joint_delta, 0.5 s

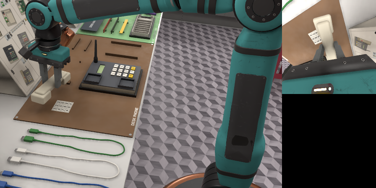R joints -8 0 109 0 71 91, 640 86 67, 0 0 -100, 99 13 0, 33. Camera 49 745 635, 33 -75 -57, -89 -45 8

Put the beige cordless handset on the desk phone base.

R579432547495521840490
